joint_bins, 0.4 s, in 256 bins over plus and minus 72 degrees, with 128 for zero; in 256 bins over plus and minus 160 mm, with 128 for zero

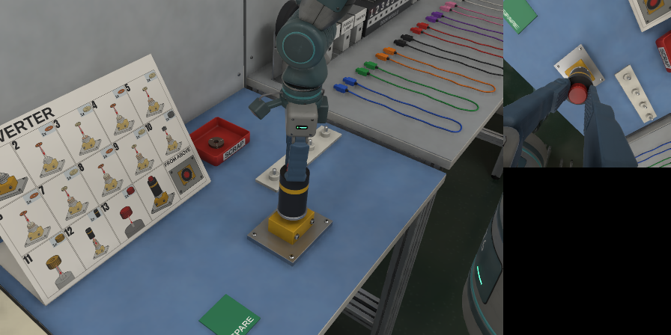R joints 8 37 118 -5 23 158, 505 -72 168, 2 -4 -100, 32 -95 4, 29. Torso joints 337. Base. Camera 334 632 748, 26 -73 -64, -94 -34 1

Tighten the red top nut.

128 128 128 127 129 143 50 128 128 128 128
